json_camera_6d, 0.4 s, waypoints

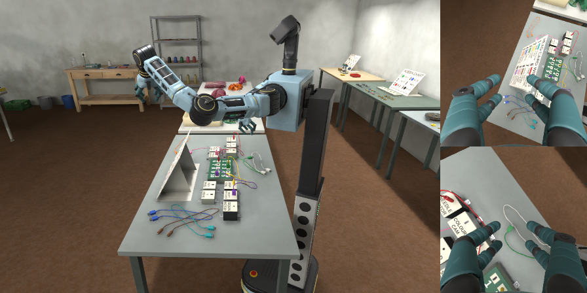R 194 -104 1792, 37 66 65, 78 15 -60, 40, tips 19 -28 131, 19 28 131, -19 28 131, -19 -28 131. L -313 -222 1181, -15 53 84, 95 -15 26, 40, tips 19 28 131, 19 -28 131, -19 -28 131, -19 28 131. Base. Camera 888, -2 -90 -43
{"right": {"position": [0.194, -0.104, 1.792], "rotation": [0.495, -0.738, 0.459, 0.784, 0.152, -0.602], "gripper": 0.040, "thumb": [0.019, -0.028, 0.131], "index": [0.019, 0.028, 0.131], "middle": [-0.019, 0.028, 0.131], "ring": [-0.019, -0.028, 0.131]}, "left": {"position": [-0.313, -0.222, 1.181], "rotation": [-0.261, -0.836, 0.482, 0.954, -0.148, 0.260], "gripper": 0.040, "thumb": [0.019, 0.028, 0.131], "index": [0.019, -0.028, 0.131], "middle": [-0.019, -0.028, 0.131], "ring": [-0.019, 0.028, 0.131]}, "base": [0.000, 0.000, 0.000]}

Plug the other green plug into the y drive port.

{"right": {"position": [0.207, -0.108, 1.801], "rotation": [0.653, -0.702, 0.285, 0.640, 0.310, -0.703], "gripper": 0.040, "thumb": [0.019, -0.029, 0.131], "index": [0.019, 0.028, 0.131], "middle": [-0.019, 0.028, 0.131], "ring": [-0.019, -0.028, 0.131]}, "left": {"position": [-0.313, -0.222, 1.180], "rotation": [-0.261, -0.836, 0.483, 0.954, -0.148, 0.260], "gripper": 0.040, "thumb": [0.019, 0.028, 0.131], "index": [0.019, -0.028, 0.131], "middle": [-0.019, -0.028, 0.131], "ring": [-0.019, 0.028, 0.131]}, "base": [0.000, 0.000, 0.000]}
